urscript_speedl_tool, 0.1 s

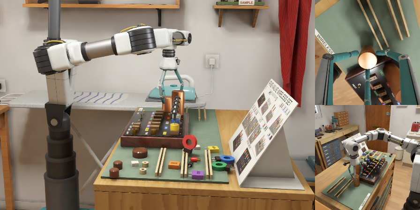R 54 425 1911, 0 100 0, 44 0 -90, 60, tips 0 -37 200, 31 18 200, -31 18 200. Base. Camera 527, 0 23 97, 100 -1 0

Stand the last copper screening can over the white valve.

speedl(in_tool([0.000, 0.000, 0.000, 0.00, 0.00, 0.00]), a=5)
rq_move(200)
set_thumb([0.000, 0.047, 0.004])
set_index([-0.034, -0.019, 0.002])
set_middle([0.032, -0.021, 0.002])
set_base([0.000, 0.000, 0.00])
